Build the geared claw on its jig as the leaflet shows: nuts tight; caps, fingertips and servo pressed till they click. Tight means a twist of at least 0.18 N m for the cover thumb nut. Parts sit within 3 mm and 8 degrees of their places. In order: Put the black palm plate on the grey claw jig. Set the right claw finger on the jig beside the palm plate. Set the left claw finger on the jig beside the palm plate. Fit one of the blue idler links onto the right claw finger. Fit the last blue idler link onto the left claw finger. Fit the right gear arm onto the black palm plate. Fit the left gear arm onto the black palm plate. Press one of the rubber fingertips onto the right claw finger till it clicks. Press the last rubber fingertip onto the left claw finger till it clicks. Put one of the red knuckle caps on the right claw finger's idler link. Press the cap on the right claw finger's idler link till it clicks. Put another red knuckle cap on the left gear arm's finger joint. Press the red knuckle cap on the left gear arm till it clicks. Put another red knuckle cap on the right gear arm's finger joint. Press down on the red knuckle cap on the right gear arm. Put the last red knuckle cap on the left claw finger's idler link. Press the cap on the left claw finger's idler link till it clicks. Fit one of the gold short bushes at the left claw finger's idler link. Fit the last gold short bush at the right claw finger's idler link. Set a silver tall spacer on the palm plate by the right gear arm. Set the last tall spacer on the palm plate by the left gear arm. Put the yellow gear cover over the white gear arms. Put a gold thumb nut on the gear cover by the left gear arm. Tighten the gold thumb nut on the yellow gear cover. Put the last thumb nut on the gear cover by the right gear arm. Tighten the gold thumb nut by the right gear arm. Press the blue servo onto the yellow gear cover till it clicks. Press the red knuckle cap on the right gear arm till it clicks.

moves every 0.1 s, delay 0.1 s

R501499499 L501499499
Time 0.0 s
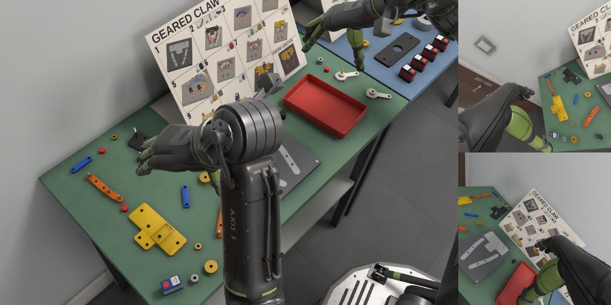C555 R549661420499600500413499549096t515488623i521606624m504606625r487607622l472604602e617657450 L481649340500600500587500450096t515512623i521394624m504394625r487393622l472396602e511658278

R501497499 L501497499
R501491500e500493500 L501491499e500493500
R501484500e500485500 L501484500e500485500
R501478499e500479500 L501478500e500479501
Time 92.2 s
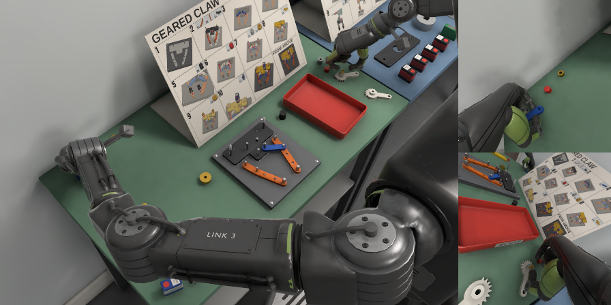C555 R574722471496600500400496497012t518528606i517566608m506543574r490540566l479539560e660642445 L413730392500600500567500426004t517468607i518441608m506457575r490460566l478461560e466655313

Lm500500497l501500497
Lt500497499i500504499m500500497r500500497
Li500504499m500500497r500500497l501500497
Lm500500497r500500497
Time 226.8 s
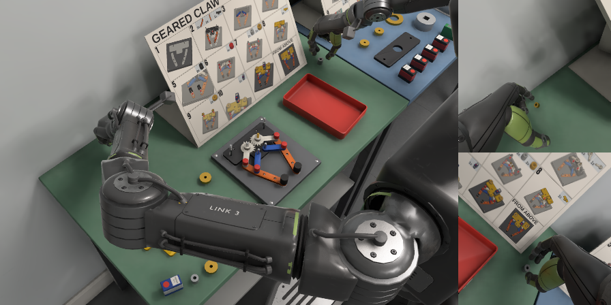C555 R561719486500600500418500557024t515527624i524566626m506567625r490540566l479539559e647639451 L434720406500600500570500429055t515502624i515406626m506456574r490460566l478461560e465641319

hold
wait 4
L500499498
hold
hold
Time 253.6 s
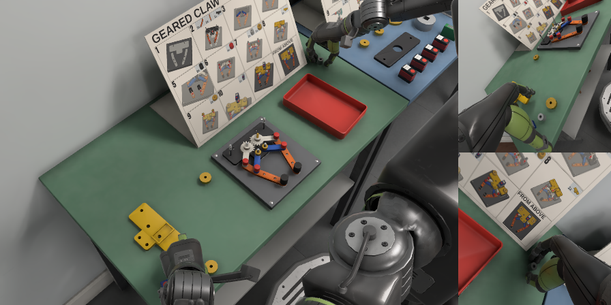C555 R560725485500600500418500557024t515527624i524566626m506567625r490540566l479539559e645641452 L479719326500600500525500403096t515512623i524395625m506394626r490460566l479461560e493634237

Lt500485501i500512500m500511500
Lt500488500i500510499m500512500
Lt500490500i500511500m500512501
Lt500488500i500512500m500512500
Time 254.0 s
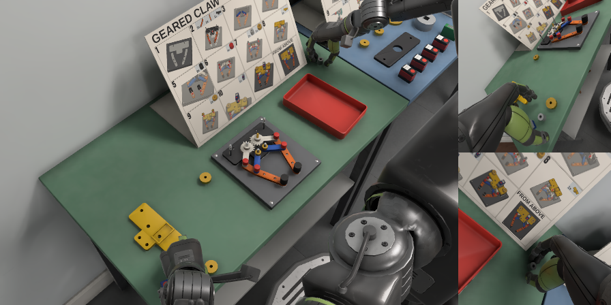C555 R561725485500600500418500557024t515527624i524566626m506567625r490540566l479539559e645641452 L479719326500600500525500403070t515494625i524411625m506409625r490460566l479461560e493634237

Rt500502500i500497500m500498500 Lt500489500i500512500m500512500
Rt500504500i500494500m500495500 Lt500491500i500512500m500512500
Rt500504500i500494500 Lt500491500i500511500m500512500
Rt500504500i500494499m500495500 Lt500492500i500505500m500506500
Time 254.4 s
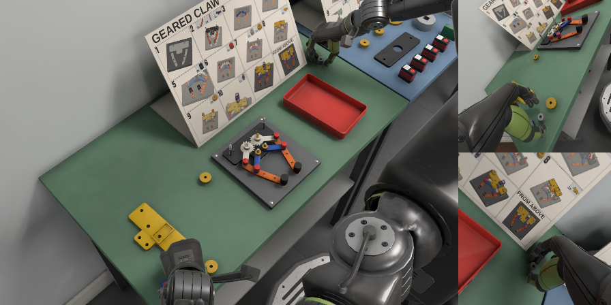C555 R561725485500600500418500557018t515530624i524562626m506563625r490540566l479539559e645641452 L479719326500600500525500403038t515480625i524428625m506427626r490460566l479461560e493634237

Rt500503500i500494499m500495500 Lt500496500i500504500m500505500
Rt500504500i500494500m500495500 Lt500499499m500502499
Rt500504500m500495500 Lt501491498i499507499m500507498r500500499l500500499
Rt500501500i499500500m500499500 Lt500497499i500501499m500502499r499500500l501500500
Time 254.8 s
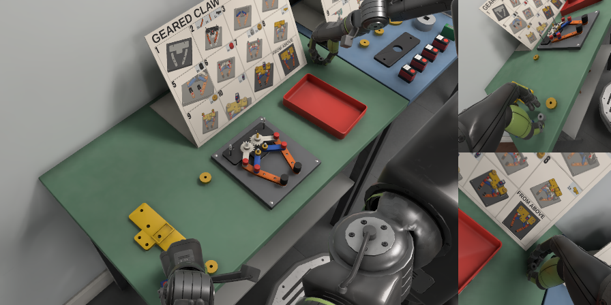C555 R561725485500600500418500557009t515533624i524556626m506558626r490540566l479539559e645641452 L479719326500600500525500403026t515474624i524434625m506433625r490460566l479461560e493634237

Rt501507498i499498498m500497498r500500499l500500499 Lt500491498i500504499m500504499r500500498l500500499
Rt501513496i498495498m500495497r500500497l500500497 Lt499503501i501497501m500497501r500500501l500500501
Rt501516494i498492497m500493496l501500497 Lr500500501
Rt501514495r500500497 Lm500497501
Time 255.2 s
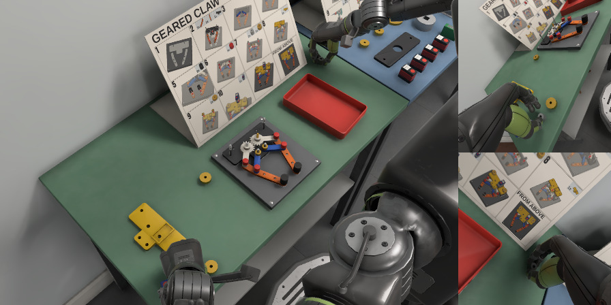C555 R561725485500600500418500557007t515535624i524556625m506557625r490540564l479539558e645641452 L479719326500600500525500403019t515469624i524436625m506435625r490460566l478461559e493634237

Rt501514496i498491497m500492497r500500497l501501498 Li500499500
Rt502514496l500500498
Rr500500497l500500498
Rt502515495i499492497r500500497l500500498
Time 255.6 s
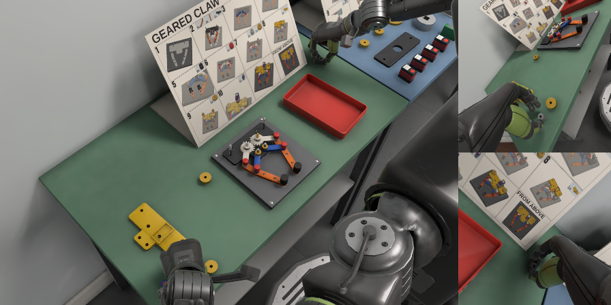C555 R561725485500600500418500557006t515535624i523555625m507557625r490540561l479540555e645641452 L479719326500600500525500403024t515472624i524434626m506433625r490460566l478461560e493634237

R501491498
R503480495r500501498l500501498
R510475484
R518478469
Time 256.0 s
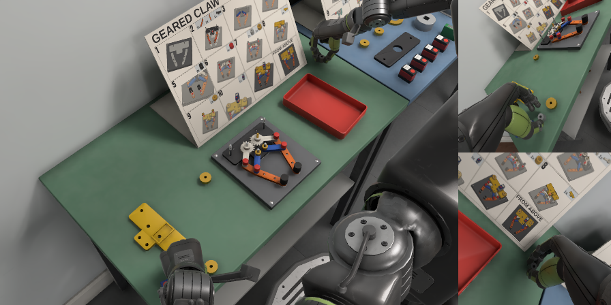C555 R562720484500600500418500557006t515535624i524555625m507557626r491540558l479540552e650639450 L479719326500600500525500403024t515473624i524434626m506433625r490460566l478461560e493634237

R522484460m499492496r499501499l500501499
R521489455
R509491454500500500500
R494492454r500501499l500501499
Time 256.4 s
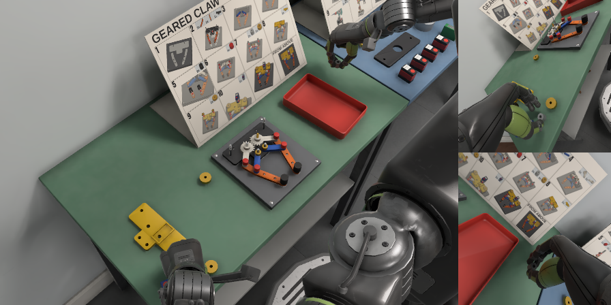C555 R571714466500600501418499558006t515535624i524555625m506557625r490541557l478541551e662639444 L479719326500600500525500403024t515473624i524434626m506433625r490460566l478461560e493634237

R479494459e482501511
R467495466e466499520 L499500501
R460496470500499500500
R458497472
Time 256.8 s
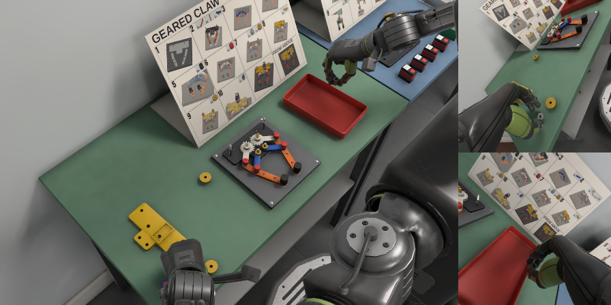C555 R562711450499600501418499558006t515535624i524555625m506557625r490542556l478542551e654639448 L479719326500600500525500403024t515473624i524434626m506433625r490460566l478461560e493634237

R457497473
R457496474
R457496473e443504509
R458496474e443503504
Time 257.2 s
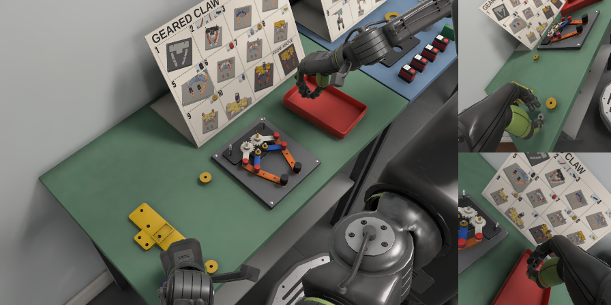C555 R543710438499600501418499557006t515535624i524555625m506557625r490542556l478542551e631642456 L479719326500600500525500403024t515473624i524434626m506433625r490460566l478461560e493634237

R459495474501500501500e446503500
R460496474e448504496
R466496479e457502494
R475497484e467501493
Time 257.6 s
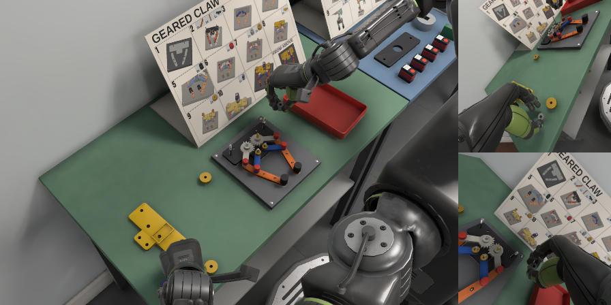C555 R523708425499600502418498557006t515535624i524555625m506557625r490542556l478542551e602643455 L479719326500600500525500403024t515473624i524434626m506433625r490460566l478461560e493634237

R487498491
R496499497
R501499500
Rt503515495r500501500
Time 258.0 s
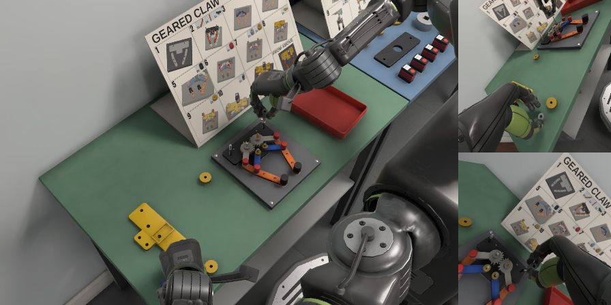C555 R517708421499600502418498557006t515535624i524555625m506557625r490542556l478542551e597643453 L479719326500600500525500403024t515473624i524434626m506433625r490460566l478461560e493634237

hold
hold
hold
R501499501
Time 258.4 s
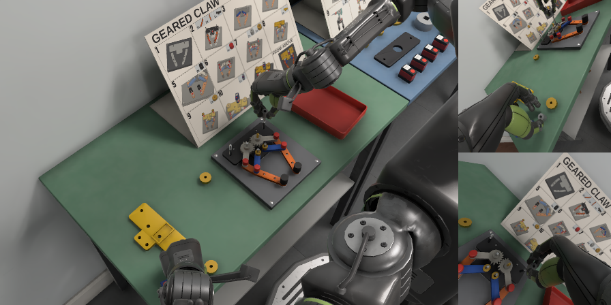C555 R517708421499600502418498557006t515535624i524555625m506557625r490543556l478542551e597643453 L479719326500600500525500403024t515473624i524434626m506433625r490460566l478461560e493634237

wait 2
R502501499
R502503498
R501503499
R501502500
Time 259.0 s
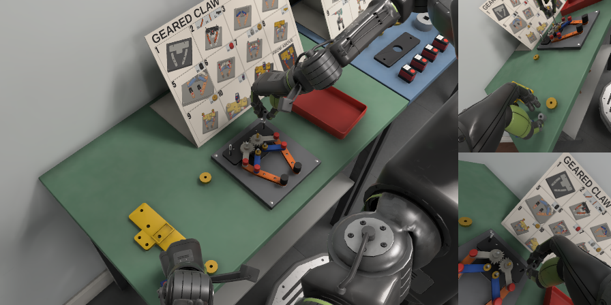C555 R518709421499600502418498557006t515535624i524555625m506557625r490543556l478542551e597644453 L479719326500600500525500403024t515473624i524434626m506433625r490460566l478461560e493634237

R501502500
R501503500
R501503500
R501503500
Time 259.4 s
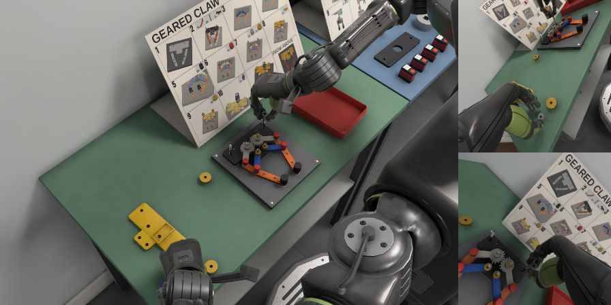C555 R517710421499600502418498557006t515535624i524555625m506557625r490543556l478542551e597645453 L479719326500600500525500403024t515473624i524434626m506433625r490460566l478461560e493634237

hold
hold
hold
R501504499
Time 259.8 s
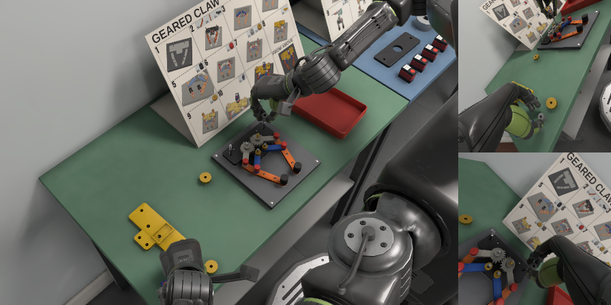C555 R517711421499600502418498557006t515535624i524555625m506557625r490543556l478542551e597645453 L479719326500600500525500403024t515473624i524434626m506433625r490460566l478461560e493634237

R501509499
R502509500
R502505500
R501502500
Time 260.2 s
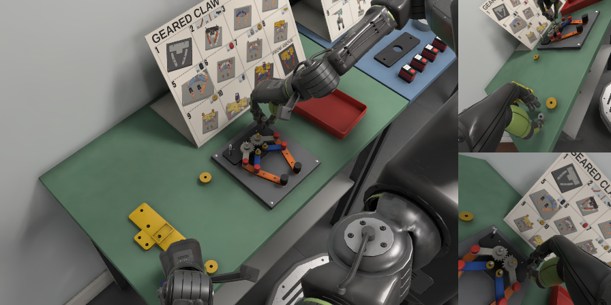C555 R518714421499600502418498557006t515535624i524555625m506557625r490543556l478542551e597647453 L479719326500600500525500403024t515473624i524434626m506433625r490460566l478461560e493634237

hold
Rm500494497
hold
R501500500
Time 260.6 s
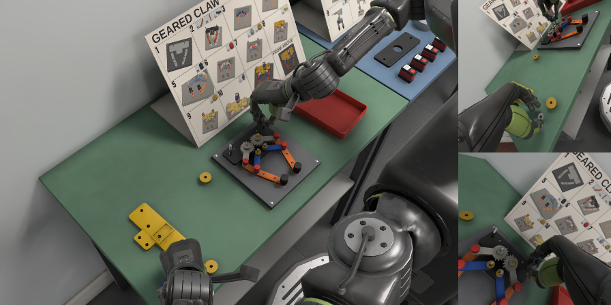C555 R517715421499600502418498557006t515535624i524555625m506557625r490543556l478542551e597648453 L479719326500600500525500403024t515473624i524434626m506433625r490460566l478461560e493634237

R501504500
R502507500
R501509500
R501509500
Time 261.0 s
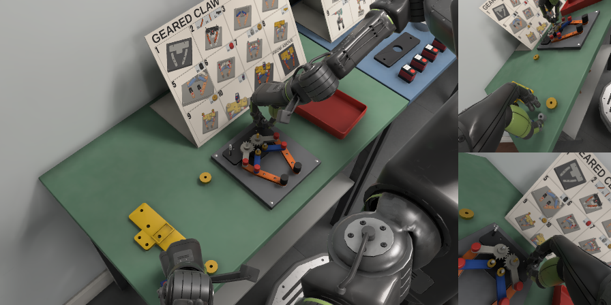C555 R517718421499600502418498557006t515535624i524555625m506557625r490543556l478542551e597650452 L479719326500600500525500403024t515473624i524434626m506433625r490460566l478461560e493634237

R501505500
hold
hold
Rt502511497i498494498m499495498
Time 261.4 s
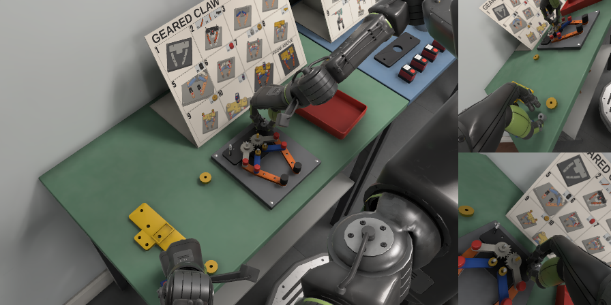C555 R517719421499600502418498557006t515535624i524555625m506557625r490543556l478542551e597651452 L479719326500600500525500403024t515473624i524434626m506433625r490460566l478461560e493634237

Rt501504499i499498499m500498499
Rt500499500i500501500m500501500
Rt500497500i500503500m501503500
Rt500495500i500505500m500505500
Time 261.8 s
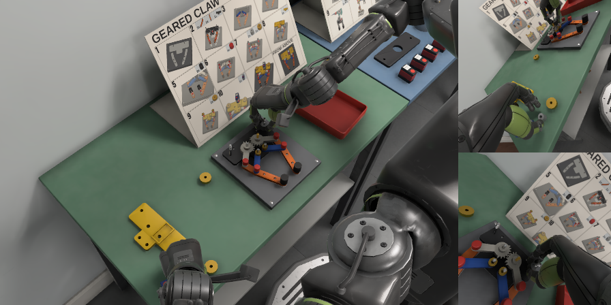C555 R517719421499600502418498557009t515533624i524556626m506558625r490543556l478542551e597651452 L479719326500600500525500403024t515473624i524434626m506433625r490460566l478461560e493634237

Rt500493500i500510500m500508500r500499502l500498504
Rt500496500m500506500r500498506l500499503
Rt500499500i500504500m500503500r500499504l501498506
Rl500500503
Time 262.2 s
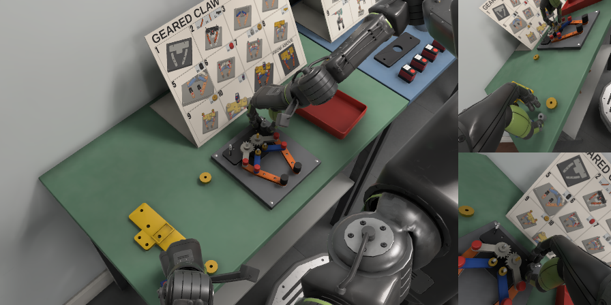C555 R517719421499600502418498557023t515527624i524566626m507566625r490541560l478541554e597651452 L479719326500600500525500403024t515473624i524434626m506433625r490460566l478461560e493634237

Rm500499500r500500502l500500503
Ri499500500l500500502
Rr500500502
Rr500500502
R501497500t500494500i500506500m500506500r500500502l501500501 L501500500
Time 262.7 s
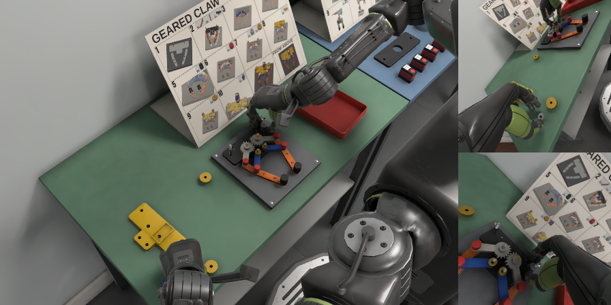C555 R517719421499600502418498557022t515528624i523565626m507565625r490541563l478540558e597651452 L479719326500600500525500403024t515473624i524434626m506433625r490460566l478461560e493634237

R501486500t500493500i500507500m500507500r500500502e500490502 L501504499
R503475502e503483504 L501508498
R512474509500499500500r500499501l500499501e515483506 L501510499
R523480516r500499501e529485508 L501510499
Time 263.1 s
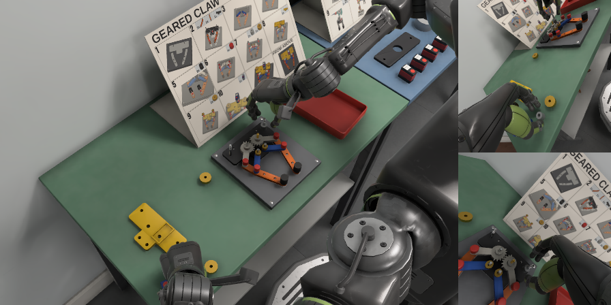C555 R518712421498600502418498557035t515522624i523572626m507572625r490541565l479540559e597647453 L479722325500600500525500403024t515473624i524434626m506433625r490460566l478461560e492634237

R533488524499498500500e544488508 L502507500500500501500
R539496529e554492506 L502506500
R542499531499498499500e557492502
R542500531500497499500e557493497
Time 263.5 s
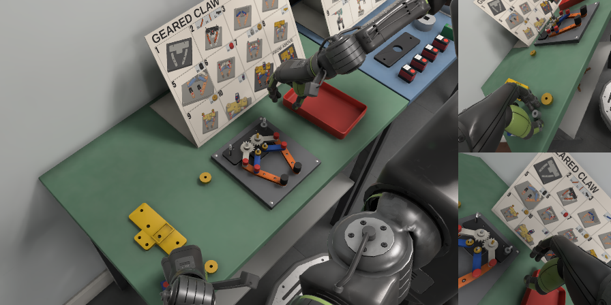C555 R535708435499600501416499554036t515521624i523572626m507572625r490540566l479539560e622641456 L479726325500600500526500403024t514473624i524434625m506433625r490460566l478461560e490636239

R541500531500497500500e555493492 Lt501500500
R541499531499498500500
R541500531499498499500
R538500529500498500500
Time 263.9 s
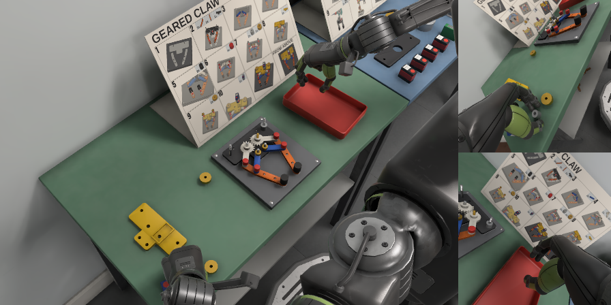C555 R553708448500600500414499551036t515521624i523572626m507572625r490540566l479539560e646638452 L479726325500600500526500403024t515473624i524434625m506433625r490460566l478461560e490636239

R531502523500498500500
R522504516 L500500500
R511503509
hold
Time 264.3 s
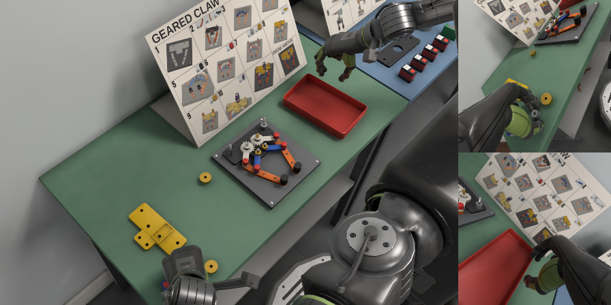C555 R563710456499600500413499549036t515521624i523572626m507572625r490540566l479539560e656638447 L479726325500600500526500403024t515473624i524434625m506433625r490460566l478461560e490636239

hold
Li499499500
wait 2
R499500500
hold
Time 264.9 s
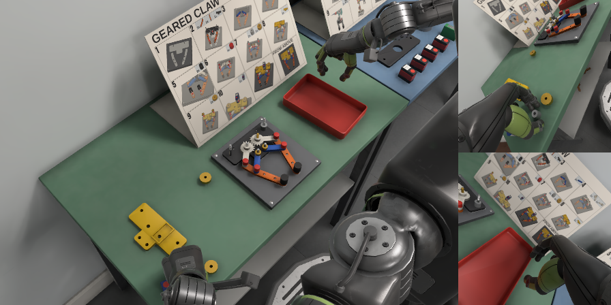C555 R563710456500600500413499550036t515521624i523572626m507572625r490540566l479539560e657638447 L479726325500600500526500403024t515473624i523433625m506433625r490460566l478461560e490636239

hold
Li501500500
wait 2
Lt500495500i500505500m500505500
hold
Lt500495500i500505500m500505500
R499499500 Lt500494500i500505500m500505500
